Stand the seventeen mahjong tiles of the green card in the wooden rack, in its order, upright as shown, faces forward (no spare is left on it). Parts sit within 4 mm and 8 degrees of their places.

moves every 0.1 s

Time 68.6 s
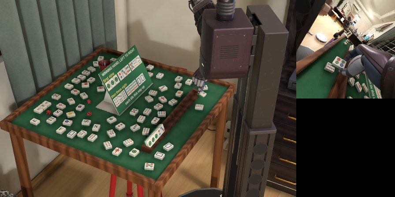C534 R556816727476594475463468413013t513521604i512556605m505537555r492533550l482534545e556719767

R469493453505510535500m500500498r500501498
R468496451510512533500
R467498450515514528500e528536485
R467500450518514522500m500501499r500501499l500501499
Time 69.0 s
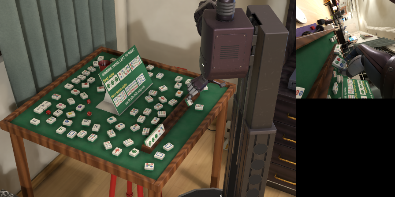C534 R541814708433574494465462414013t513521604i512556605m505537553r492534548l482534544e567731763

R466503451520513516500
R468504455521512510500
R471505459521509504500
R474507464519506501500
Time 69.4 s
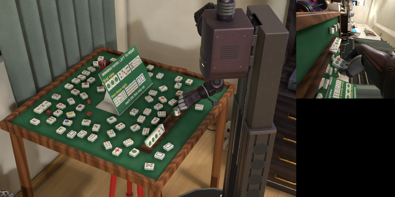C534 R528815690424559527455481413013t513521604i512556605m505538553r492535548l482535543e580749750

R478509471516503499500r499501499e508530469
R483510477513502497500
R489510485509500497500
R494509491
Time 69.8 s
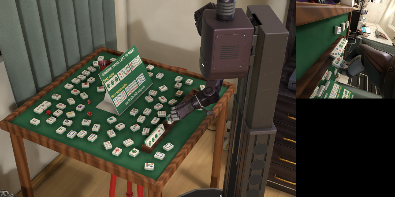C534 R521819681427555540451499413013t513521604i512556605m505538553r491536547l482535543e582760738

R497506496502500499500
R498503498501500500500
hold
R500500499
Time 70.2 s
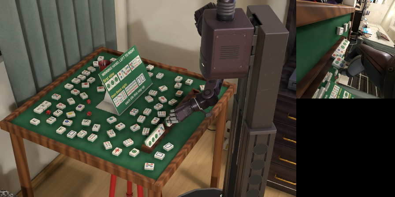C534 R520820680427554541451500413013t513521604i512556605m505538553r491536547l482535543e582761737

hold
hold
hold
R496507499
R493513499
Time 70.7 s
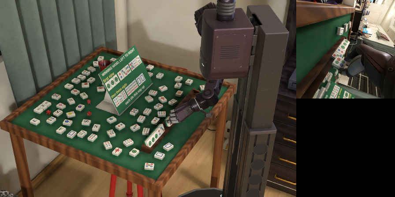C534 R520821680427554541451500413013t513521604i512556605m505538553r491536547l482535543e582761736

R493513499
R496509499
R497505498
R498503497
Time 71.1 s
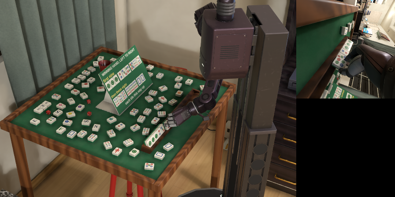C534 R518826680426554541451500413013t513521604i512556605m505538553r491536547l482535543e580763734

hold
Rt500517496r500501500
hold
hold
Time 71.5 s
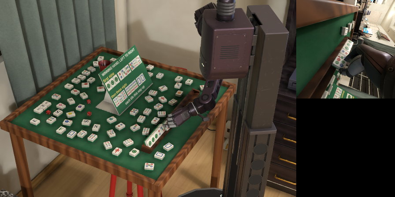C534 R518826679427554541451500413014t512520604i512555605m505538553r491536547l482535543e580764734

R499499499499500498500t501509498i502491498
R499499499499500497500t501500500i500500501r500499500
R499499499499500497500t501498500i500502500
R500498499498500497500t500496500i499503500
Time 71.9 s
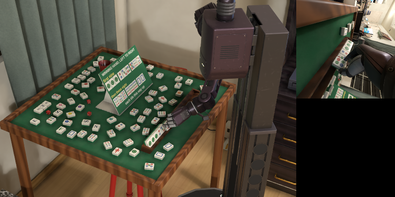C534 R518826679428557540451500413016t512519605i512558606m505538553r491536547l482535543e580763735

R504494497498500497500t500490500i500511499m500499502r500500501l500500501
R505489495498500498500t500488500i500513499m500499506r500500503l500499503
R492481492492502501500t500493500i500509500m500499506r500499503
R474474491484504505500t500498500i500503500m500500505r500499505l501498504
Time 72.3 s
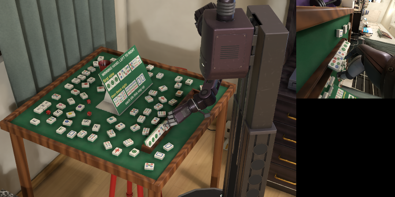C534 R518821677430561537451496413032t512508605i512570605m505536558r491535550l482534545e581762736

R456476491475505506500m500500504r500499504l500500503
R445481492468505506500r500499504
R441485497464505503500m500500502r500500502l500500501
R443489504463504499500r500500502l500500501
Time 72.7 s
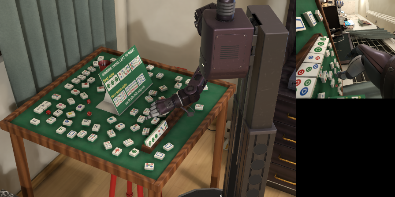C534 R497813674428568514446457428032t512509605i512570605m505536562r492534554l482534548e571764738

R449492514464505493500
R456495523465506488500
R466498531468509484500
R476500537471512480500l501499501
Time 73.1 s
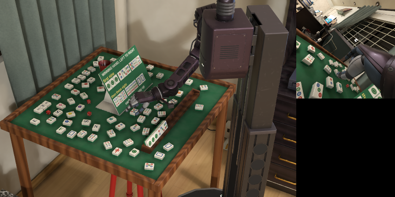C534 R479811680437576486435438457032t512509605i512570605m505536562r492534556l481534549e561761743

R486502540473515477500
R493504541475517476500
R500507542477519477500
R505509541479521477500
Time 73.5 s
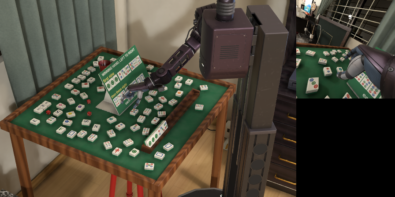C534 R475813699461585464409459501032t512509605i512570605m505536562r492534556l482533550e558752752

R509511537481521479500
R511513533483520481500
R511515526486518485500
R509515519490514488500e498494504
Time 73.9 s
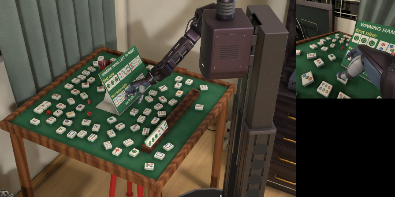C534 R479818713472583452407490535032t512509605i512570605m505536562r492534556l482533550e558745757

R507515512494510492500e497498502
R504512506497505496500
R502507501498502498500
hold
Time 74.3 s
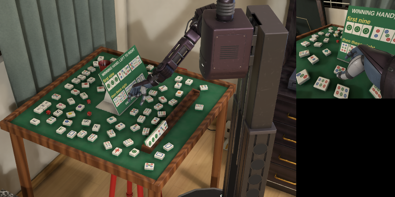C534 R482823717474582448410500545032t512509605i512570605m505536562r492534556l482533550e557745757

hold
hold
hold
R500509499t500505500i500495500
R500519499
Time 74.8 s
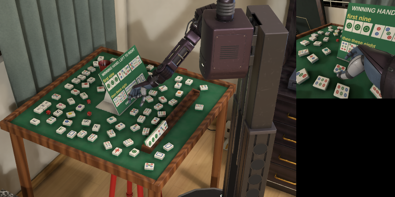C534 R482826717475582448410500545028t512511605i512567605m505536562r492534556l482533550e557746756

R500522499t500505500i500495500
R500520500t500504500i500494500
R500515500t500504500
R500510499t500504500i500494500
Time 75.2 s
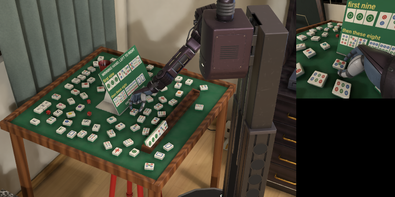C534 R482833717475582448410500545020t512516605i512561605m505536562r492534556l482533550e559753751

R500506499t500504500i500494500
Rt500505500i500494500
Rt500505500i500494500
Rt500503499i500496499
Rt501509498i502490497m500500499r500500498l500500499
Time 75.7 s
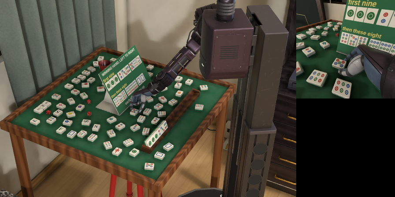C534 R482834717474582448410500545015t513519605i512556606m505536562r492534556l482533550e559755750

R500498499t501516495i503484494m500500497l500500498
R500488499t502519495i503482494r500500497
R500476499501500500500m500500497l501500498
R504464496504496501500t502519495m500500497r500500498l501501498
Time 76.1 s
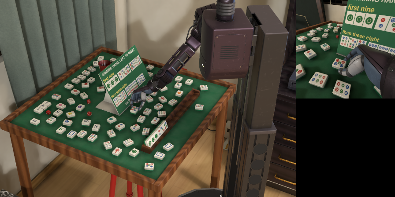C534 R482829717474582449411500545013t513520604i513555605m505536559r492534553l482533548e558750753

R509457491509492503500r500500498
R517457483518485505500m500500497r500500498l500500498e496464520
R524462477525478508500
R528471475528475509500m500500498r500500498l500500498
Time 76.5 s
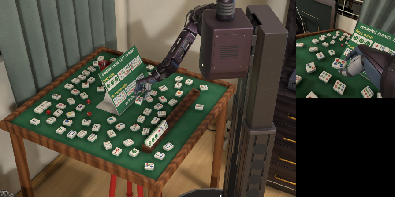C534 R489812711477591465404485523013t513520604i513555605m505537555r492534551l482533545e555736762

R529480475529475509500
R528488475530475509500m500501498r500501498l500501498
R528493475529475509500
R529496475529475509500
